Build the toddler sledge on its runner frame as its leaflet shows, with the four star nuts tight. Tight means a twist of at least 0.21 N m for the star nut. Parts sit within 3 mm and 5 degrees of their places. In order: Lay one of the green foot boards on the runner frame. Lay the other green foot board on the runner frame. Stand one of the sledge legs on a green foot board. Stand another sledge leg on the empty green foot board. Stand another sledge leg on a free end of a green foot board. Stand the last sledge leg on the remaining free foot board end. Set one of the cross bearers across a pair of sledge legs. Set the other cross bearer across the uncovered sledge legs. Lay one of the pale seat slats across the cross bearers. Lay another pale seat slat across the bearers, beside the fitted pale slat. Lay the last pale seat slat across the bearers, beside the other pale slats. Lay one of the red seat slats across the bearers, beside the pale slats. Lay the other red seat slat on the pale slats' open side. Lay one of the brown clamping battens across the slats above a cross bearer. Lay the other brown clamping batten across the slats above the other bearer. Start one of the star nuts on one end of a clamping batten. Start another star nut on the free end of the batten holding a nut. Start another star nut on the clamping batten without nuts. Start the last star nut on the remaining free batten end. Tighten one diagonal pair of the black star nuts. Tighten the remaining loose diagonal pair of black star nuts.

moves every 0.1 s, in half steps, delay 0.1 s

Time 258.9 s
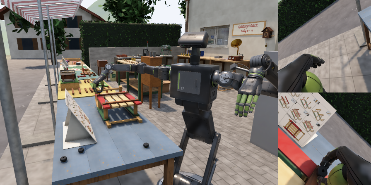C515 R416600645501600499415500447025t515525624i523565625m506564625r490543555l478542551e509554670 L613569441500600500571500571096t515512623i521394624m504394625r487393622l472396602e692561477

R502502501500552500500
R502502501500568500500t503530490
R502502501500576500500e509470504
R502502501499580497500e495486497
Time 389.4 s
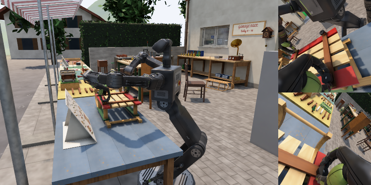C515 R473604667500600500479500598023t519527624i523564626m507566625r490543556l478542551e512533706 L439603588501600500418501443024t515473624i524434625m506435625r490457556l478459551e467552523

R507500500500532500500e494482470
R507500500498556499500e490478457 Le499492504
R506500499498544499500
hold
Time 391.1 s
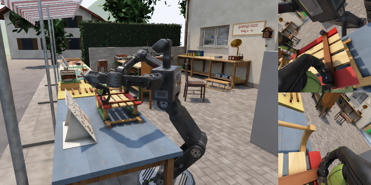C515 R473604667500600500534499594027t514525625i524565626m507568626r490543556l478542551e510528696 L439602588500600500418500443027t516475624i525432626m506434625r490457556l478459551e468551523

Rt501491499i499511499m500510499r500498504l501498503 Lt499508500i499491500m500490500r500502504l500500503
Rt501494500i499511499m500505500r500499503l500499503 Lt500506500i499495500m500493500r500501504l500501503
Rt501497500i500506499r500498507l501498505 Lt500503500r500502507l501502506
R502496501t500501500i501500500r500499504l500499503e502492494 Ll500501503
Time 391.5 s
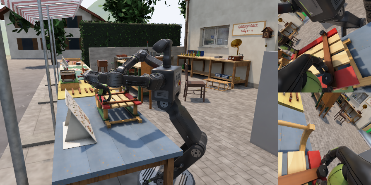C515 R473604667501600500535500594044t515517624i523577625m507576625r490542559l478541554e510528696 L440602588500600500417500444042t515482624i524425625m506425625r490458559l478459554e467551523

R502486501m499499500r499500504e505484492 L504486501t500499500r500500503l500500503
R503474499t500501500r500500502l500500502e510474488 L504470501r500500502l500500502
R504458501i500499500r500500502e517464485 L503446502r500500502
R504448501r500500502e519464489 L503428502
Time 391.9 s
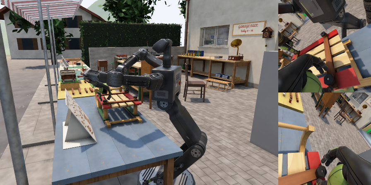C515 R473600667501600500534500594042t515519624i524575625m506575626r490541564l478540557e511525695 L440598588500600500417501444042t515481624i524425625m506425625r490459564l478460558e468550523

R503452502r500500502l501500501e517472492 L504414501r500500501l501500501
R503466502r500499501e513480492 L503408502
R502482501r500499501l500500501e507488493 L502410501
L502420501l500501501
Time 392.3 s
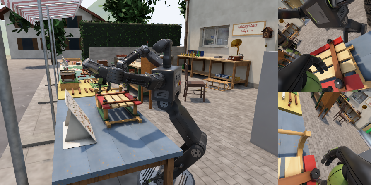C515 R473592667501600500535500594041t515519624i524575625m506575626r490541566l479539559e515518693 L440580588500600500418500443041t515481624i524425625m506425625r490459565l479460559e468545525

L503440502
L503462502
R504498501499500502500 L504480501
R504498501 L504492501
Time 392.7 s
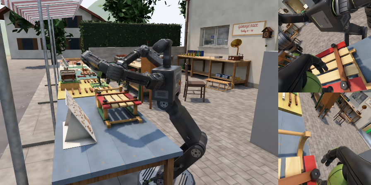C515 R473592667501600500534500594041t515519624i524575625m506575626r490540566l478540559e515518692 L439569588500600500418500443041t515481624i524425625m506425625r490459566l479461560e468540527

hold
hold
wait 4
B500498502
B500494508
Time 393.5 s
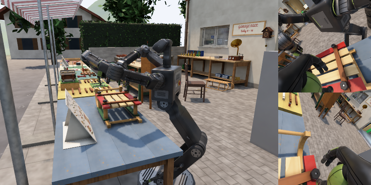C515 R473592667500600500534500594041t515519624i524575625m506575626r490540566l478540559e515517692 L440569588500600500418500443041t515481624i524425625m506425625r490459566l479461560e468540527

B501487518
B502480527
R506498506 B503473536
B504467544
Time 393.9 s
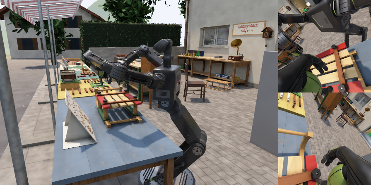C515 R472592667500600500529500596041t515519624i524575625m506575626r490540566l478540559e514517695 L444569587500600500421500438041t515481624i524425625m506425625r490459566l479461560e474540528

B505461553
B506457559
B507452566
B508448571
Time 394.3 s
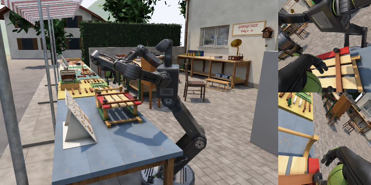C515 R470592669500600500513500599041t515519624i524575625m506575626r490540566l478540559e506517703 L455569585500600500432500426041t515481624i524425625m506425625r490459566l479461560e492540531

B509445575
B509443578
B509441581
B509440582
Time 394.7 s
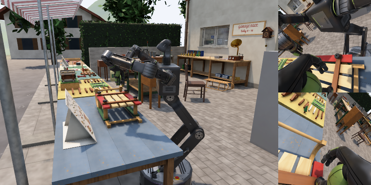C515 R466592670500600500490500599041t515519624i524575625m506575626r490540566l478540559e494517711 L470569585500600500451500413041t515481624i524425625m506425625r490459566l479461560e518540541

B510440582
B510441581
B509442579
B508445575
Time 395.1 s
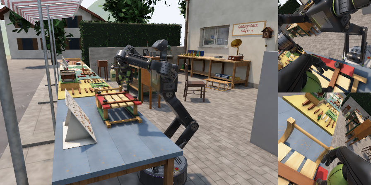C515 R461592671500600500466500594041t515519624i524575625m506575626r490540566l478540559e478518717 L486569589500600500474500404041t515481624i524425625m506425625r490459566l479461560e544540558

B508448571
B507452565
B506456559
B505462553
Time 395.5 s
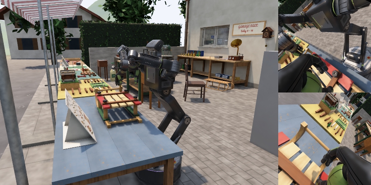C515 R457592670500600500447500585041t515519624i524575625m506575626r490540566l478540559e464518719 L498569595500600500494500400041t515481624i524425625m506425625r490459566l479461560e562540578

B504468545
B503473536
B502479527
B501487518
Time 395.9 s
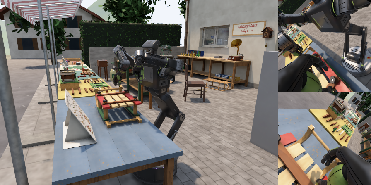C515 R455592669500600500437500577041t515519624i524575625m506575626r490540566l478540559e455517718 L505569600500600500507500400041t515481624i524425625m506425625r490459566l479461560e571540592

B501494509
hold
hold
hold
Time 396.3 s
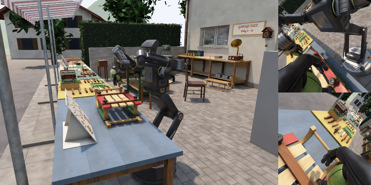C515 R454592669500600500435500576041t515519624i524575625m506575626r490540566l478540559e452517718 L506569601500600500509500400041t515481624i524425625m506425625r490459566l479461560e573540596

hold
hold
hold
hold
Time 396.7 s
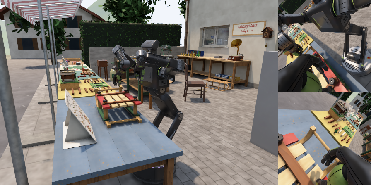C515 R454592669500600500435500576041t515519624i524575625m506575626r490540566l478540559e452517718 L506569601500600500509500400041t515481624i524425625m506425625r490459566l479461560e573540596

hold
R497494501500498500500 L499492504500498500500
R493490500500492500500 L497488508500492500500
R483490493500484500500 L492490509500484500500
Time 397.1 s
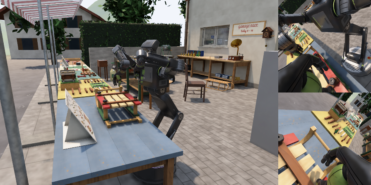C515 R454591668500600500434500575041t515519624i524575625m506575626r490540566l478540559e452517718 L506568601500600500511500401041t515481624i524425625m506425625r490459566l479461560e573540596

R474494488500478500500 L490494512500478500500
R466498482500472500500 L486498515500472500500
R463498480499466502500 L483498515500466500500
R461498479499464502500 L482498517500464500500
